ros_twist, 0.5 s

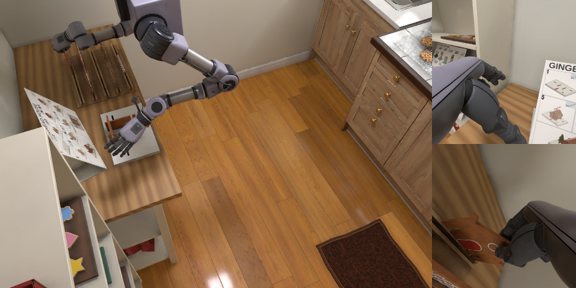R 403 -486 149, 1 -60 -80, 100 1 0, 2, tips 15 38 124, 21 55 125, 5 54 125, -12 41 57, -27 39 52. L 297 301 244, 63 -29 -72, -63 -74 -25, 96, tips 15 12 123, 26 -105 124, 5 -106 125, -16 -106 122, -40 -102 103. Base. Camera 267 1269 1425, -23 -54 -81, -91 40 -1

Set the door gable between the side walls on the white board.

right_twist: {linear: {x: 0.037, y: 0.043, z: 0.179}, angular: {x: 0.00, y: -0.01, z: -0.04}}
right_gripper: {position: 0.000}
right_thumb: {thumb_x: 0.000, thumb_y: 0.000, thumb_z: 0.000}
right_index: {index_x: 0.000, index_y: 0.000, index_z: 0.000}
right_middle: {middle_x: 0.000, middle_y: 0.000, middle_z: 0.000}
right_ring: {ring_x: 0.000, ring_y: 0.003, ring_z: -0.001}
right_little: {little_x: -0.001, little_y: 0.003, little_z: -0.003}
left_twist: {linear: {x: 0.000, y: 0.000, z: 0.000}, angular: {x: 0.00, y: 0.00, z: 0.00}}
left_gripper: {position: 0.096}
left_thumb: {thumb_x: 0.000, thumb_y: 0.000, thumb_z: 0.000}
left_index: {index_x: 0.000, index_y: 0.000, index_z: 0.000}
left_middle: {middle_x: 0.000, middle_y: 0.000, middle_z: 0.000}
left_ring: {ring_x: 0.000, ring_y: 0.000, ring_z: 0.000}
left_little: {little_x: 0.000, little_y: 0.000, little_z: 0.000}
cmd_vel: {linear: {x: 0.000, y: 0.000}, angular: {z: 0.000}}
